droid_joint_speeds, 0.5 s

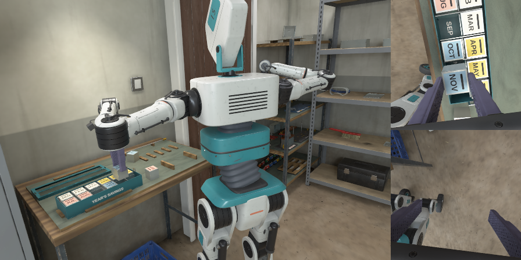R joints 107 84 -84 134 -72 105 -127, 288 -330 219, 0 0 -100, 0 -100 0, 128. L joints 96 129 -92 136 90 -95 120, 171 476 126, 0 0 -100, 92 39 0, 46. Torso joints 403. Base. Camera -864 523 566, 89 -34 -29, -37 -93 -6

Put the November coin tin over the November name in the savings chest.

[0.00, 0.00, 0.00, 0.00, 0.00, 0.00, 0.00, 0.00, -0.05, 0.00, -0.20, -0.01, -0.15, 0.19, 0.00, 0.71, 0.000, 0.000, 0.000, 0.000]
